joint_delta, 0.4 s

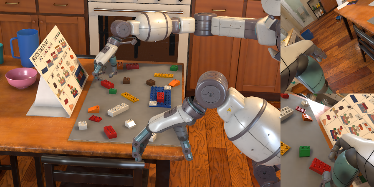R joints 110 49 -71 77 91 -59 -21, 906 -287 43, 0 0 -100, 71 70 0, 24, tips 24 28 133, 25 89 135, 9 54 93. L joints 44 71 25 110 72 -90 11, 621 594 229, 0 0 -100, -100 0 0, 119, tips 21 13 152, 30 -130 154, 6 -130 154. Torso joints 283. Base. Camera 632 1672 969, 5 -89 -45, -100 -6 1

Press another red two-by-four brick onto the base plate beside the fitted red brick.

R486505501514496514501501t500500500i500500500m500500500 L500500499500500500500500 B500500500
